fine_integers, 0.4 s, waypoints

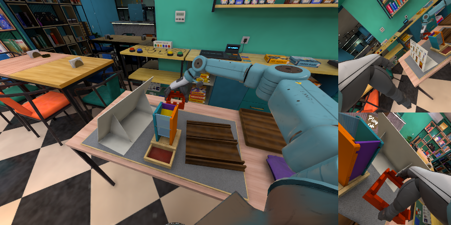R 609 -320 939, 0 0 -100, 63 77 0, 96, tips 15 -11 122, 21 105 123, 4 100 125. L 540 412 1304, 4 -10 -99, -70 71 -10, 96, tips 15 12 123, 21 -106 124, 4 -106 125. Base. Head -28 42. Camera 164 -39 1314, 66 -35 -67, -47 -88 0
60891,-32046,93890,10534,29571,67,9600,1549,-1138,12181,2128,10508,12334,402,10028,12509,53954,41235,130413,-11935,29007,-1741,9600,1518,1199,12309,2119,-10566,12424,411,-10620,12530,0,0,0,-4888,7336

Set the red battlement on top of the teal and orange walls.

57611,-28722,103134,11220,29367,36,8406,1346,-624,12281,2109,9686,12561,502,9028,12609,53949,41271,130384,-11938,29005,-1740,9600,1518,1199,12309,2119,-10566,12424,411,-10620,12530,-2,2,0,-4886,7336
